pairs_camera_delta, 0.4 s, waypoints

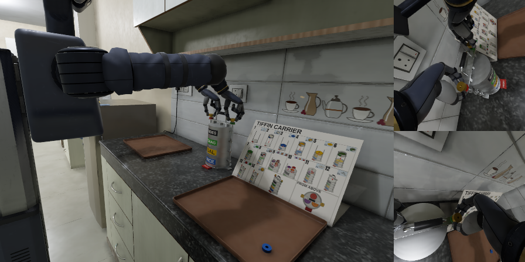R 173 -62 961, -4 97 23, 100 4 -1, 21, tips 15 28 125, 24 65 125, 6 64 126, -10 43 56, -22 42 51. L 79 -94 1082, -3 97 23, -96 -10 26, 21, tips 16 -28 124, 24 -65 126, 6 -64 125, -10 -43 56, -22 -42 51. Base. Camera 426, 4 -97 -23

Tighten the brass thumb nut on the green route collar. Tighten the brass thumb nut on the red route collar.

R: position x=-1 y=+0 z=+0 rotation rx=+1.3 ry=-32.7 rz=-7.5 grip=+5 thumb thumb_x=+0 thumb_y=-2 thumb_z=+0 index index_x=+0 index_y=+3 index_z=+0 middle middle_x=+0 middle_y=+3 middle_z=+0 ring ring_x=+0 ring_y=+0 ring_z=+0 little little_x=+0 little_y=+0 little_z=+0 | L: position x=-1 y=+0 z=+1 rotation rx=+0.1 ry=-3.2 rz=-0.7 grip=+4 thumb thumb_x=+0 thumb_y=+1 thumb_z=+0 index index_x=+0 index_y=-3 index_z=+0 middle middle_x=+0 middle_y=-3 middle_z=+0 ring ring_x=+0 ring_y=+0 ring_z=+0 little little_x=+1 little_y=+0 little_z=+0 | base forward=+0 left=+0 turn_left=+0.0
